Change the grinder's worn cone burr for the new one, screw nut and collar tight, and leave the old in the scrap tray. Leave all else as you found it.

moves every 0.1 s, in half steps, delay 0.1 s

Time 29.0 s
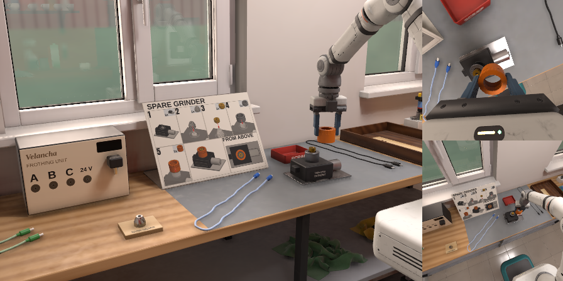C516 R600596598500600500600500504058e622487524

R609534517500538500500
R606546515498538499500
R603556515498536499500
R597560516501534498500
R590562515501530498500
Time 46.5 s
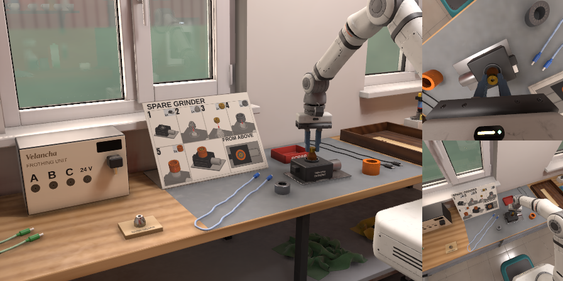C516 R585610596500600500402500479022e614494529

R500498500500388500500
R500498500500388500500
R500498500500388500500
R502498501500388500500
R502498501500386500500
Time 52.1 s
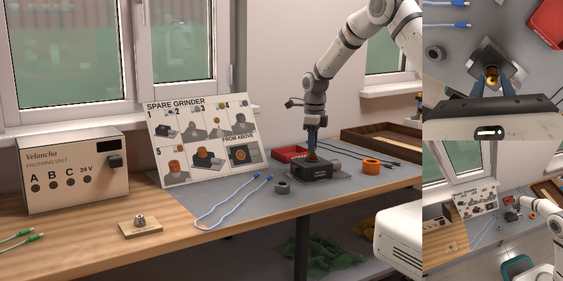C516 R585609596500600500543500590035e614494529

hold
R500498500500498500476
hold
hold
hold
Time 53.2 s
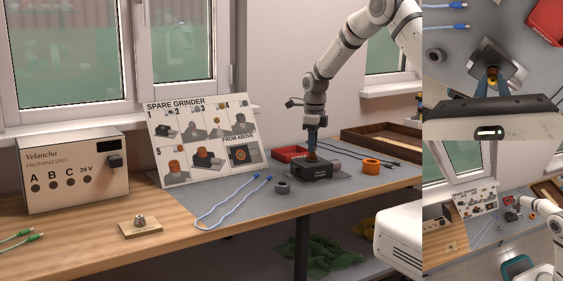C516 R585609596500600500540500592021e614494528

R502500501500394500500
R502500501500384500500
R502500501500382500500
R502500501500380500500
R502500501502380501500
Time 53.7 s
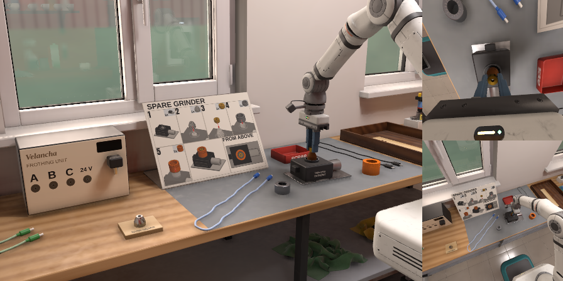C516 R585609596500600500454500589021e614494528

R500500503502380501500
R500500503500382500500
R500500503500382500500
R500500503500382500500
R500500503502380501500
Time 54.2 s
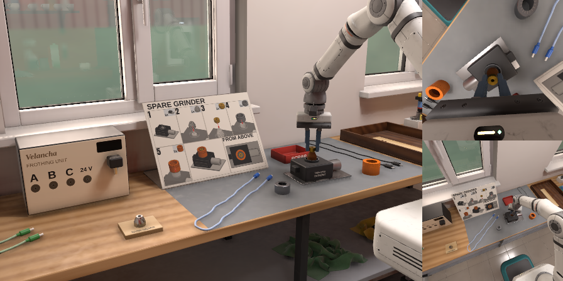C516 R586609596500600500400500497021e614494528

R499500502502380501500
R499500502500382500500
R499500502500382500500
R499500502500382500500
R499500502500380500500
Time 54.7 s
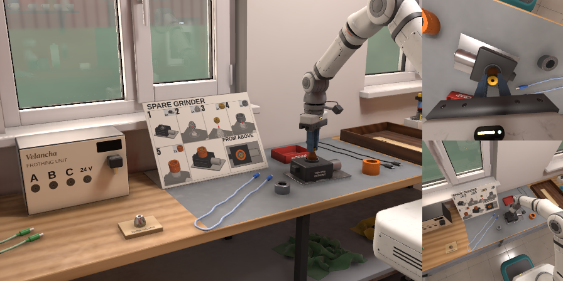C516 R586609596500600500451500413021e614494528

R499500502500380500500
R499500502499380502500
R499500502499382502500
R499500502500382500500
R499500502500382500500
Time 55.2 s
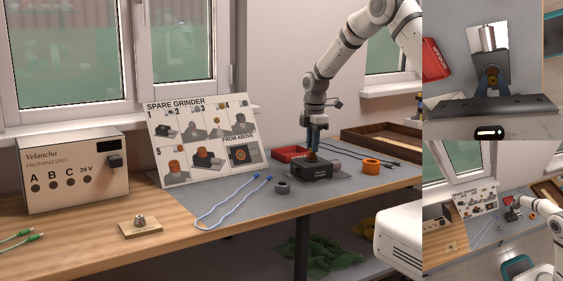C516 R586609596500600500549500413021e615494528

R499500502500380500500
R500500500502380501500
R500500500502384501500
R500500500500404500500
R500500500500430500500
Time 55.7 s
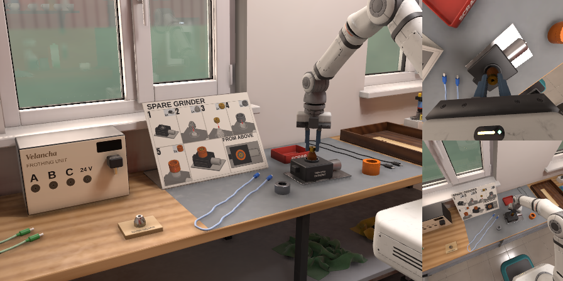C516 R586609596500600500600500496021e614494528

R500500500500460500500
hold
hold
hold
R500500500500500500514
hold
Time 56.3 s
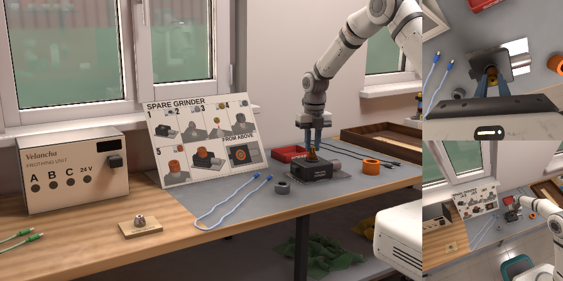C516 R585609596500600500598500520021e614494528

hold
hold
hold
hold
R500498500500516500500
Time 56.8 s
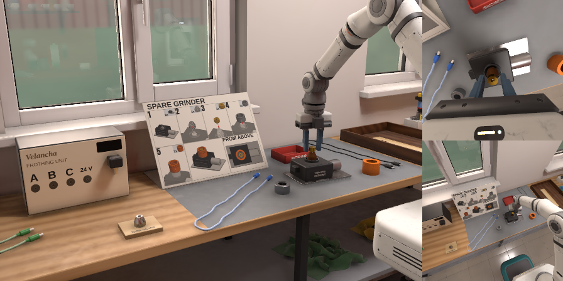C516 R585609596500600500598500520035e614494528

R500498500500542500500
R500500500500572500500
R500500500500598500500
R500500500500612500500
R500498500500618500500
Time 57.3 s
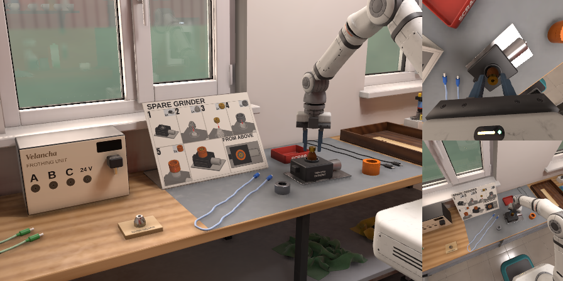C516 R585609596500600500594500467035e614494528

R500500500500618500500
R500500500500618500500
R500500500500618500500
R501498498500620500500
R501500498500620500500
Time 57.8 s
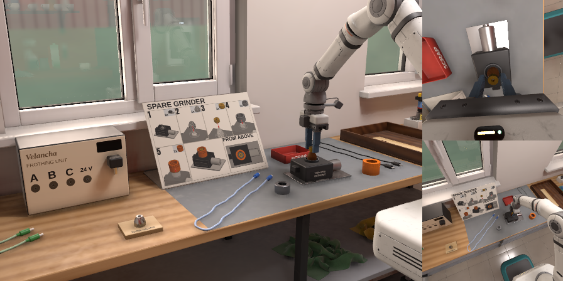C516 R585609596500600500510500401035e615494528

R500500500500618500500
R500500500498618499500
R500498500498618499500
R500500500500620500500
R500500500500620500500
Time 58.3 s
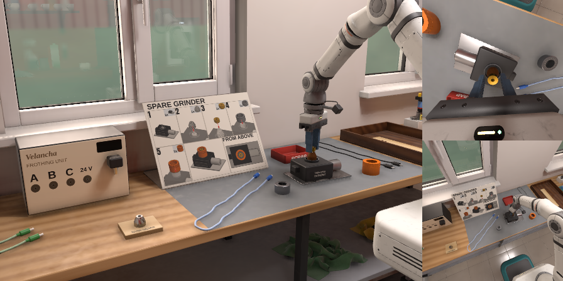C516 R585609596500600500420500440035e614494528

R500500500500618500500
R500500500500618500500
R500500500500618500500
R501500498500620500500
R500498500500620500500
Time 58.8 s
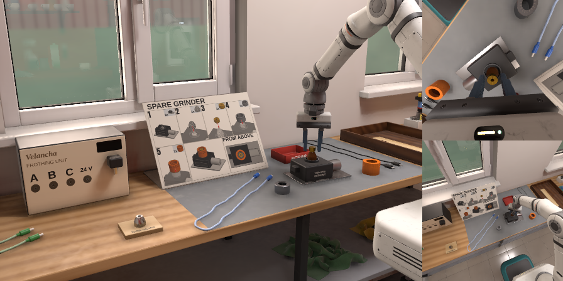C516 R586609596500600500407500537035e614494529

R500498500500618500500
R500498500500618500500
R500500500500618500500
R500500500500620500500
R500500500500620500500
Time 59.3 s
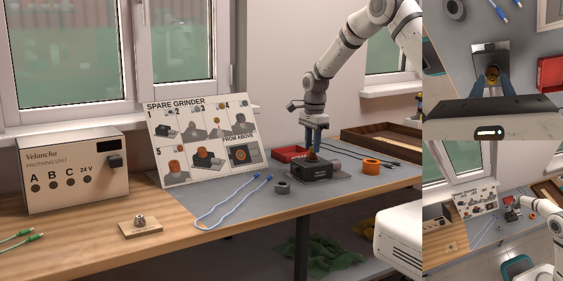C516 R585609596500600500484500599035e615494529

R500500500500606500500
R501500498500584500500
R501500498500554500500
R500498500500526500500
hold
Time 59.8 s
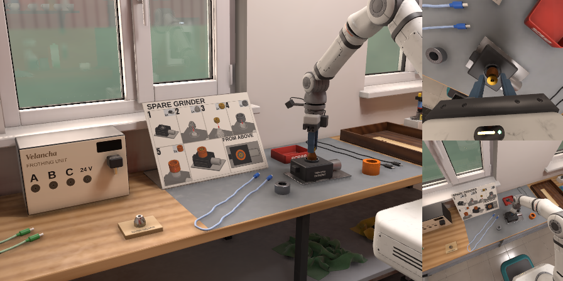C516 R586609596500600500545500590035e615494528

hold
R500500500500500500476
hold
hold
hold
hold
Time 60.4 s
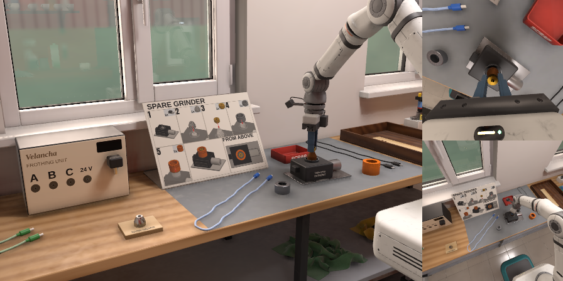C516 R585609596500600500546500589022e615494529

hold
R502500501500484500500
R502500501500458500500
R502500501500428500500
R502500501502402501500
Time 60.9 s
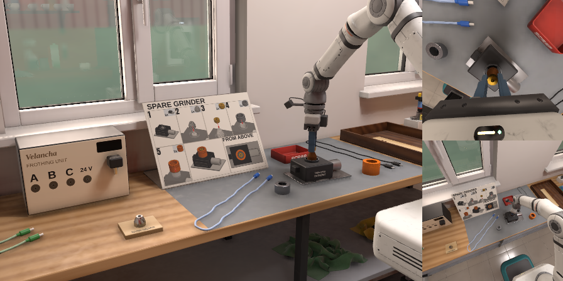C516 R585609596500600500529500596022e615494529

R502500501502386501500
R502500501502380501500
R502500501501380498500
R502500501501380498500
R502500501502380501500
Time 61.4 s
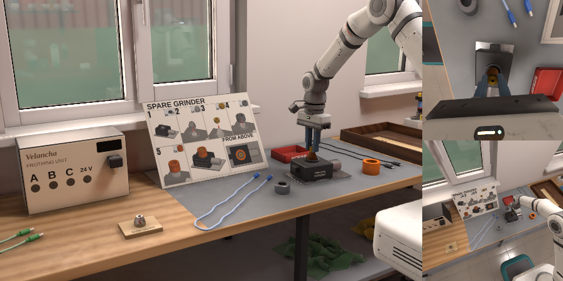C516 R585609596500600500430500571022e614494528

R500500503502380501500
R500500503502380501500
R500500503502380501500
R500500503502380501500
R500500503502380501500
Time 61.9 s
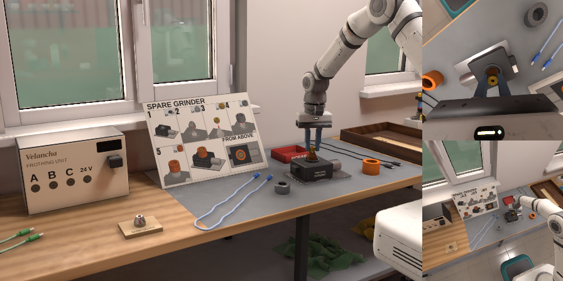C516 R586609596500600500401500487021e615494528

R500500503502378501500
R499500502502378501500
R499500502502380501500
R499500502502380501500
R499498502502380501500
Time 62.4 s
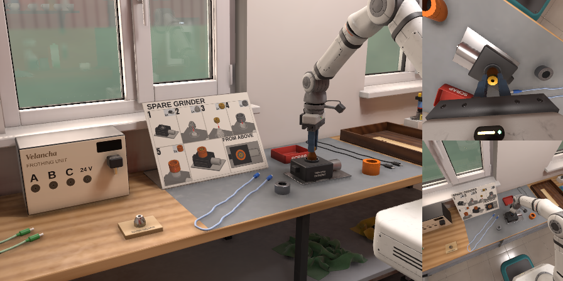C516 R586609596500600500470500405021e615494528

R499498502500380500500
R499498502500380500500
R499498502500380500500
R499498502502382501500
R499498502500382503500
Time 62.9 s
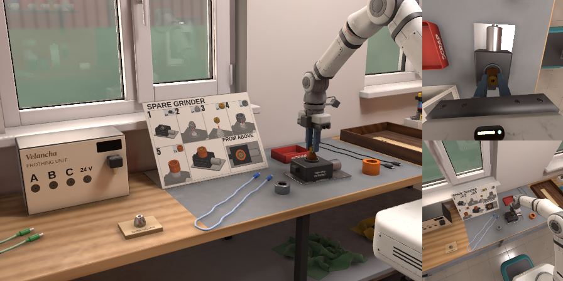C516 R586609596500600500559500419021e615494528

R500498500499382502500
R500498500500380500500
R500498500502392501500
R500498500502416501500
R500498500500446500500
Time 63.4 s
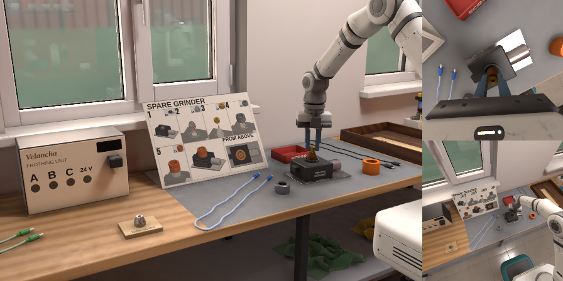C516 R586609596500600500600500503021e615494528

R500498500500474500500
hold
hold
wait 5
R500498500500500500515
R500498500500500500513
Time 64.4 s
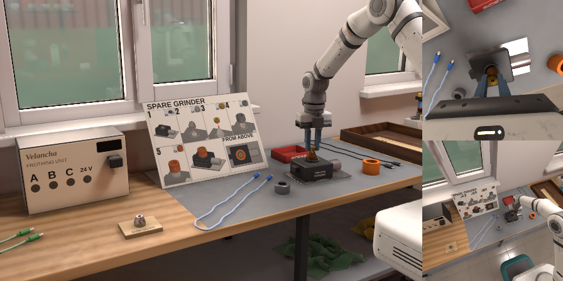C516 R585609596500600500598500520021e615494528

hold
R501498498
R501500498500514500500
R501500498500540500500
R500500500500572500500
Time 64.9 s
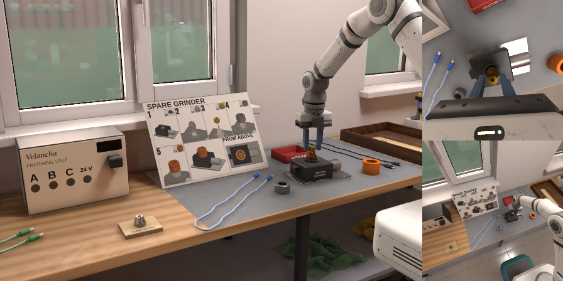C516 R586608596500600500599500517034e615494528

R500498500500598500500
R500498500500612500500
R500500500500618500500
R500500500500620500500
R500500500500620500500
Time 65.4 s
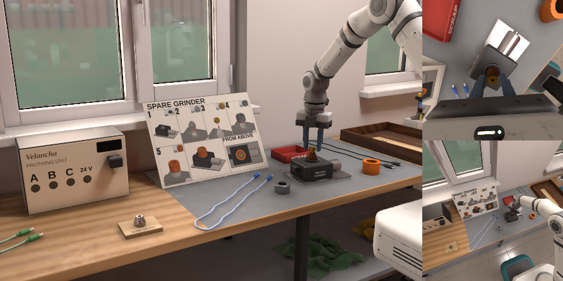C516 R586608596500600500580500440034e615494528

R501500498498618499500
R501500498498618499500
R500500500500618500500
R500498500500618500500
R500498500500620500500
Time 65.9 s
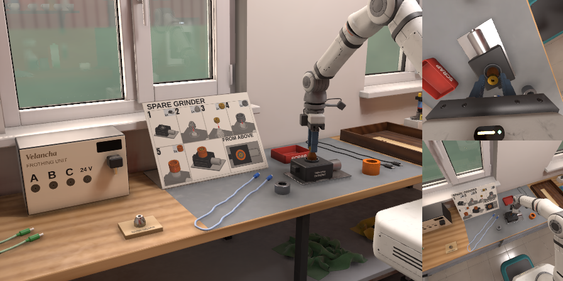C516 R586609596500600500480500402034e615494528

R500500500498620499500
R500500500500618500500
R500500500500618500500
R500498500500618500500
R500500500500620500500
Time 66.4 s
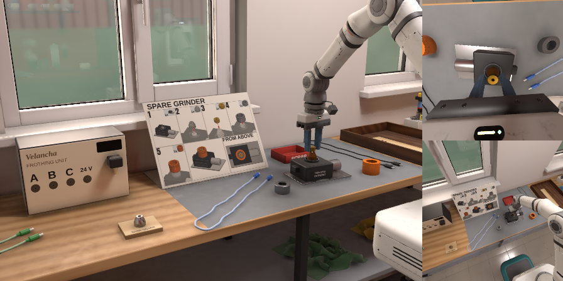C516 R586608596500600500410500457034e615494528

R500500500500620500500
R501500498500618500500
R501498498500618500500
R500500500500618500500
R500500500500620500500
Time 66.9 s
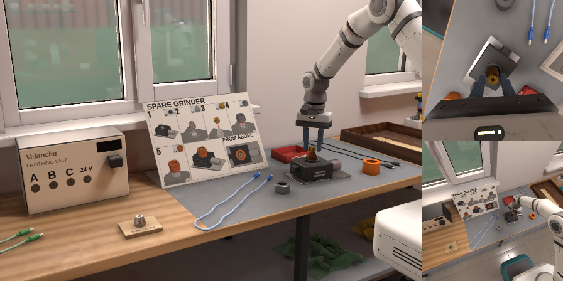C516 R586608596500600500417500555034e615494528

R500500500499620502500
R500498500500618500500
R500498500500618500500
R498500499500606500500
R500500500500586500500
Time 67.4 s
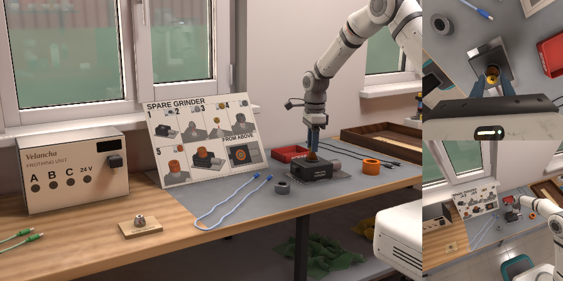C516 R586608596500600500514500599034e615494528

R500500500500554500500
R500500500500526500500
hold
hold
R500498500500498500477
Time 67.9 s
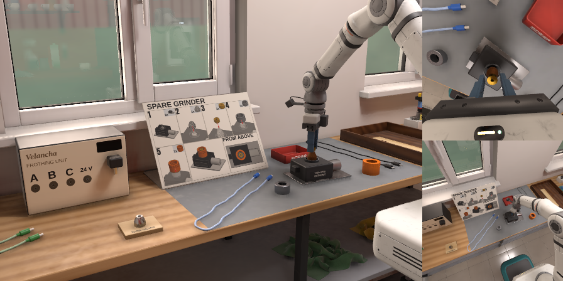C516 R586609596500600500546500589034e615494528

hold
hold
hold
hold
hold
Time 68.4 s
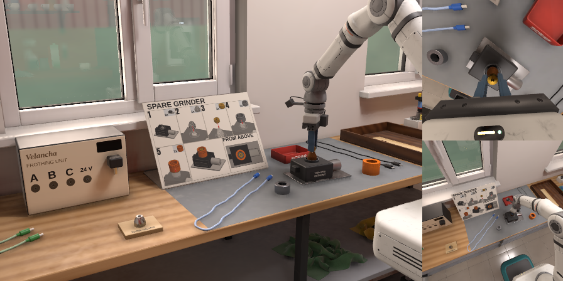C516 R585608596500600500545500589022e615494528

R502500501500486500500
R502500501500460500500
R502500501500428500500
R502500501500402500500
R502500501502386501500
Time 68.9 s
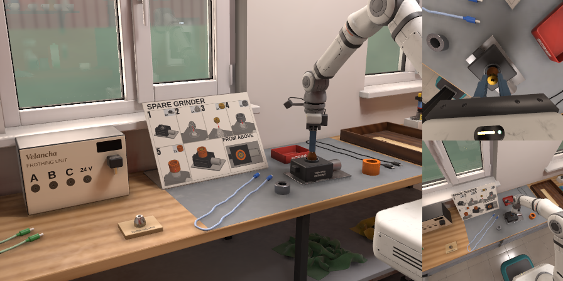C516 R585608596500600500504500600022e615494528

R502500501502380501500
R502500501500380500500
R502500501500380500500
R502500501502380501500
R502500501502380501500
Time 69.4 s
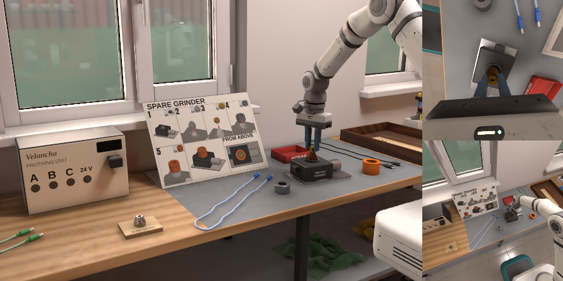C516 R585608596500600500417500555022e615494528

R502500501502380501500
R502500501500380500500
R502500501502380501500
R502500501502380501500
R502500501500380500500
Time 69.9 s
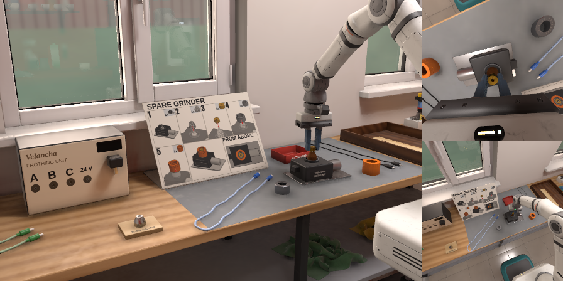C516 R586608596500600500409500458022e615494528

R502500501500380500500
R502500501500378500500
R500500500500378500500
R500500500502380501500
R500500500500380500500
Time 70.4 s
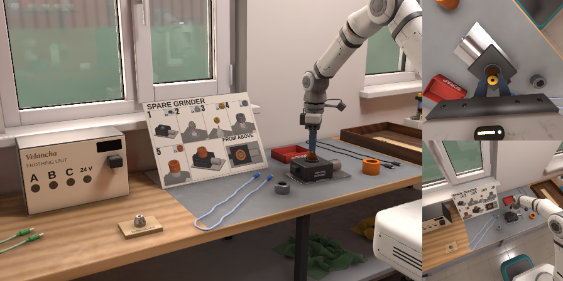C516 R586608596500600500490500400022e615494528

R500498500500382500500
R500498500500382500500
R500498500500382500500
R500498500500380500500
R500498500500380500500
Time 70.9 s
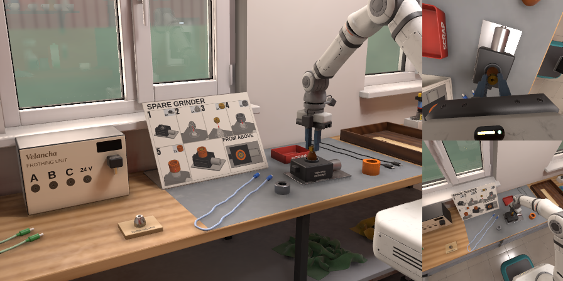C516 R586608596500600500580500440022e615494528

R500496500500380500500
R500496500499394502500
R500494500499416502500
R500496500502446501500
R500496500502474501500
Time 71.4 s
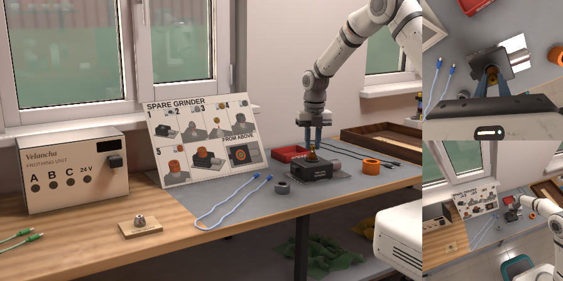C516 R586607596500600500599500513022e615494528

R500498500500492500500
hold
hold
R500496500500506500500
R501492498500514500500
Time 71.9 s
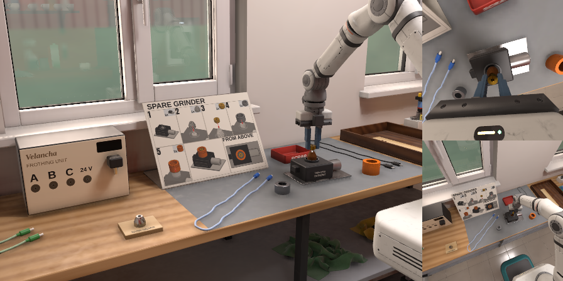C516 R585607596500600500598500520022e615493528

R500486500500534500500
R500480500500552500500
R500478500500566500500
R501480498500568500500
R501484498500554500500
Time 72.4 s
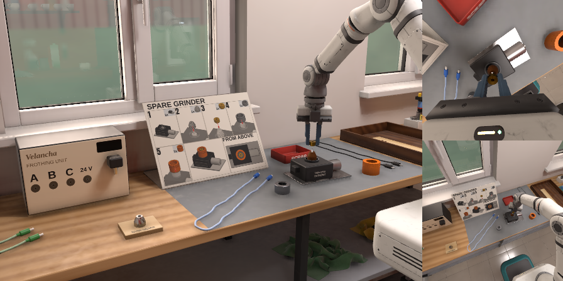C516 R586603596500600500597500475022e616491526

R500490500500534500500
R500494500500516500500
hold
hold
hold
hold
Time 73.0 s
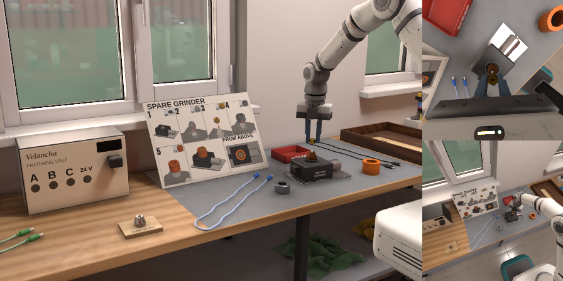C516 R586601596500600500592500460022e616491525

hold
R505498504500502500500
R515496510500504500500
R534494524500508500500
R553494537500512500500
R572498551500516500500
R585508560500518500500
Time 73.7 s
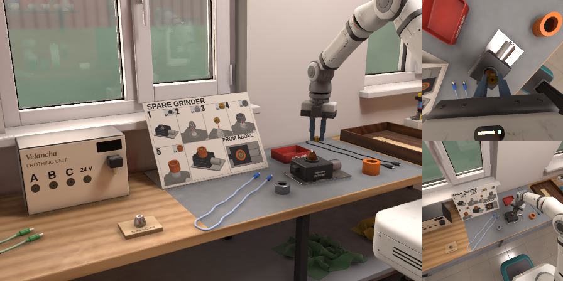C516 R592601600500600500590500456022e619491527

R590522564500520500500
R588536562501520498500
R585548560501518498500
R584556559501516498500
R579560555500516500500
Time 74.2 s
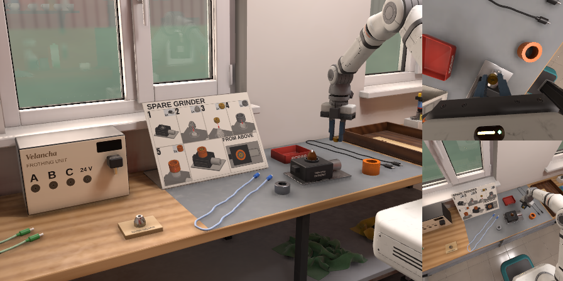C516 R615608617500600500580500441022e630502541

R573564550500514500500
R556566539501512498500
R540568527501508498500
R520564513
R506556505
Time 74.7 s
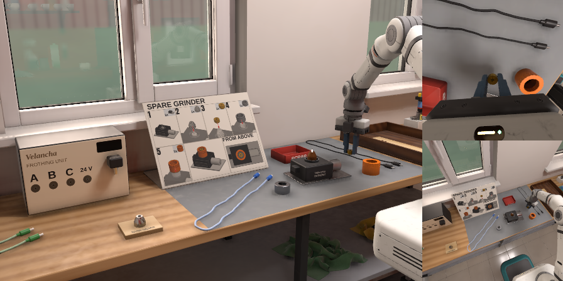C516 R630625627500600499574499433022e636516550

R500540500
R500526500
R500510500
R500504500
hold
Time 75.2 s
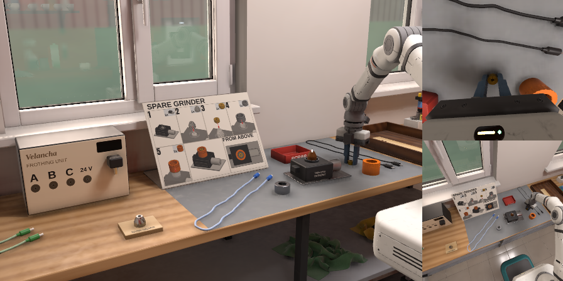C516 R630632627500600500574500433022e636520552

hold
R500504500500500500520
hold
hold
hold
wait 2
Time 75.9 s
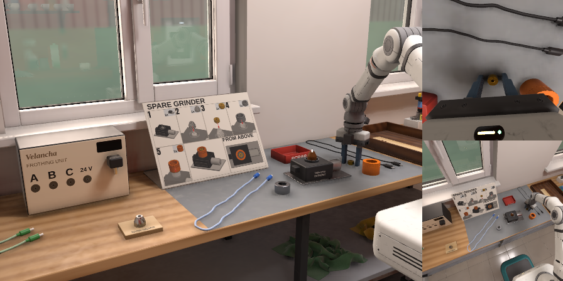C516 R630633628500600500574500433042e636520552

hold
hold
R501492498
R501484498
R498468499
R497454498502500501515
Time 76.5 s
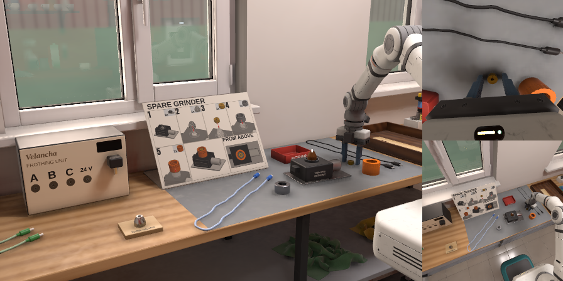C516 R630630627500600500574500433042e636518551

R488440493506494499500
R478436483511490496500
R458432472517482491500
R446434462523476490500
R435436456527470488500
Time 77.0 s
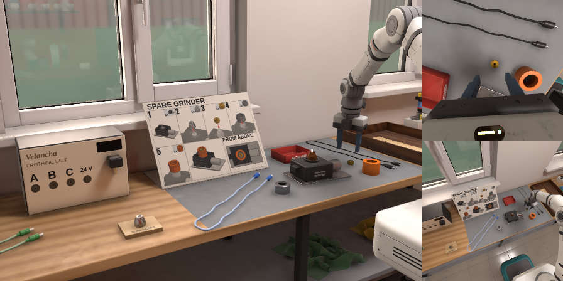C516 R624616623504600509580503440057e633507544

R430438453530468488500
R426440449531468486500
R424444448531468486500
R423456446531466486500
R420468447531464486500
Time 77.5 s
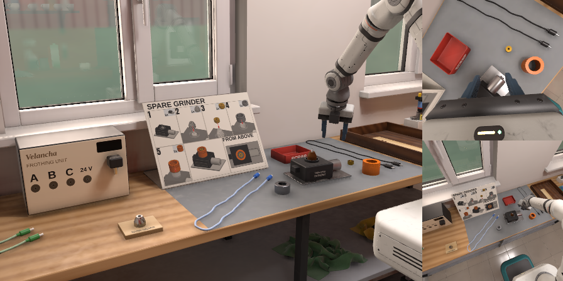C516 R606601611508593537594506465057e624488525

R421484448528468487500
R426496452524470489500
R440508460520476491500
R455516470518480494500
R474518482
